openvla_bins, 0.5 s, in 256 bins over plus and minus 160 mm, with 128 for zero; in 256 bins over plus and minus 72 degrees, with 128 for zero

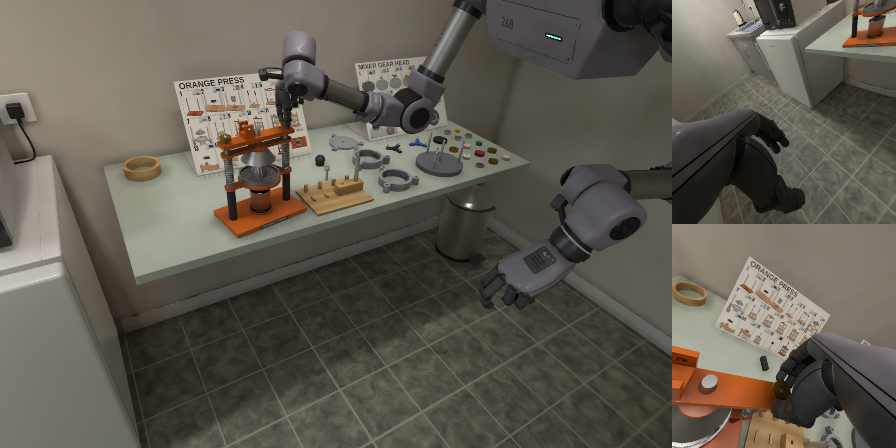R -136 -277 1111, -6 81 58, -28 -57 77, 23, tips 12 26 124, 22 65 125, 5 63 125, -12 43 55, -28 40 51. L 313 128 766, 2 68 73, 97 -20 16, 59, tips 15 -9 124, 24 -84 125, 5 -84 126, -11 -40 66, -27 -37 60. Base. Camera 1479, 6 -81 -58

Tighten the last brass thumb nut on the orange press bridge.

128 128 128 133 56 75 88 128 124 128 128 132 128 128 134 128 128 127 131 128 127 131 128 128 128 128 128 128 158 128 128 128 128 128 128 128 128 128 128 128 128 128 128 128 128 128 128
